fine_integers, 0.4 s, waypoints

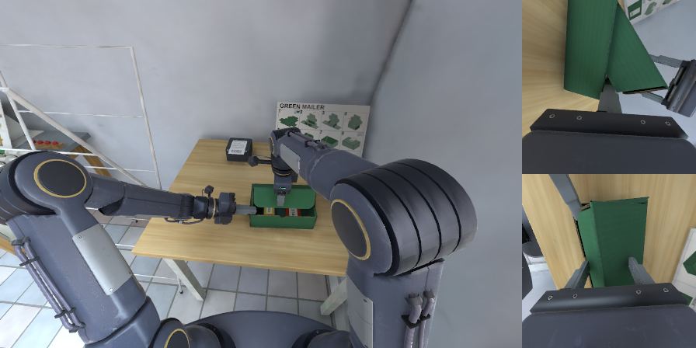R 483 -44 943, 13 -1 -99, 99 -2 13, 72. L 444 49 890, 23 -91 -34, 8 -33 94, 0. Base. Camera 55 4 1430, 73 3 -69, 4 -100 0
48287,-4429,94284,21658,21293,1362,7245,44368,4895,88975,19087,2304,1643,0,0,0,0

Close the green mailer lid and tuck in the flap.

49077,-4454,93763,21954,21569,871,7214,44331,4928,88931,19124,2297,1613,0,12,-7,3
